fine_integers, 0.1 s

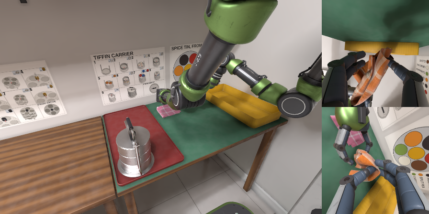R 591 -86 200, 78 7 -63, 61 -34 72, 0, tips 0 -6 143, 12 7 145, -12 8 145. L 618 -57 102, -25 -88 -41, 96 -27 1, 45, tips 0 32 146, 12 -30 147, -12 -30 147. Base. Camera -114 466 570, 80 -33 -50, -40 -92 -4
59142,-8614,19962,20148,14659,10205,0,0,-595,14257,1151,669,14460,-1152,752,14491,61792,-5726,10168,17581,13239,-11274,4493,0,3176,14575,1152,-3041,14693,-1152,-3014,14665,0,0,0

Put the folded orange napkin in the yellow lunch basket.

59130,-8590,19988,20145,14660,10205,0,0,828,13490,1151,-438,13942,-1152,-405,13906,62553,-2846,10814,17585,13232,-11279,4527,0,3168,14579,1152,-3029,14704,-1152,-3102,14682,3,4,0
